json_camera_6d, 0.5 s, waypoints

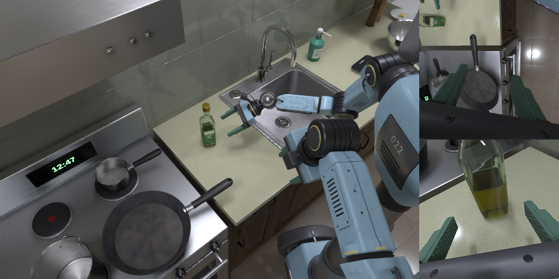R 76 -63 1357, -83 49 26, -25 -75 62, 94. L 193 66 746, -13 33 93, 32 91 -28, 60. Camera 1111, -4 -63 -77
{"right": {"position": [0.076, -0.063, 1.357], "rotation": [-0.495, -0.451, -0.743, -0.246, -0.747, 0.617], "gripper": 0.094}, "left": {"position": [0.193, 0.066, 0.746], "rotation": [0.941, -0.259, 0.220, 0.315, 0.906, -0.282], "gripper": 0.060}}

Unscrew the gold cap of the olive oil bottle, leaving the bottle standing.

{"right": {"position": [-0.011, -0.026, 1.374], "rotation": [-0.494, -0.445, -0.747, -0.272, -0.737, 0.619], "gripper": 0.094}, "left": {"position": [0.192, 0.067, 0.746], "rotation": [0.940, -0.260, 0.219, 0.316, 0.906, -0.282], "gripper": 0.060}}
